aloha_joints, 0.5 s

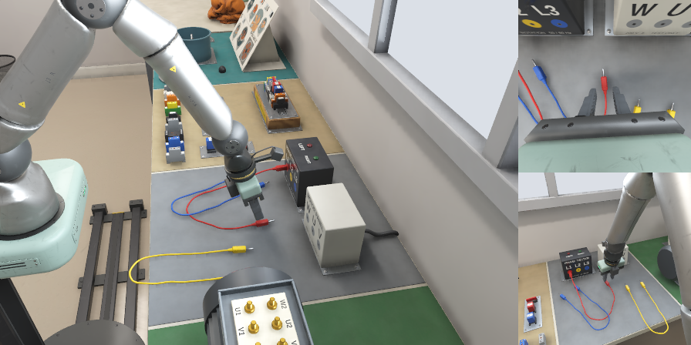R joints 7 35 5 116 -4 14 -4, 553 -15 55, 26 2 -97, 9 -100 0, 30. Torso joints 528. Base. Camera 405 -787 753, 16 79 -60, 98 -19 0
[0.120, 0.613, 0.092, 2.027, -0.074, 0.246, -0.069, 0.27, 0.528, 0.000, 0.000, 0.000]

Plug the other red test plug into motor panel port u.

[0.110, 0.661, 0.084, 2.005, -0.076, 0.219, -0.064, 0.27, 0.528, 0.000, 0.000, 0.000]
